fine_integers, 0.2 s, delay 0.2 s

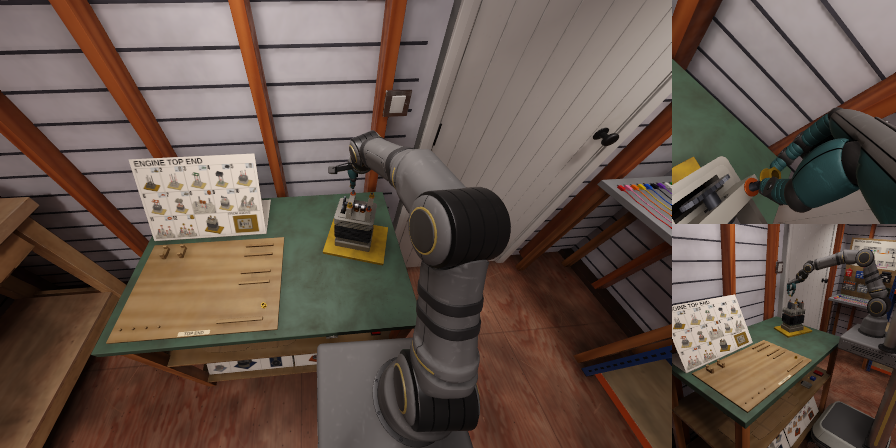R 597 65 259, 0 0 -100, 100 -2 0, 3, tips 13 29 104, 14 49 106, 5 38 52. Base. Camera 17 154 746, 65 -4 -76, -6 -100 0
59692,6526,25874,22457,21908,31,258,1345,2869,10426,1396,4947,10558,533,3827,5228,0,0,0

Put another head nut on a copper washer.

59954,6076,24938,22542,21829,87,0,1478,3862,10123,1514,3996,10248,533,3828,5216,2,9,0
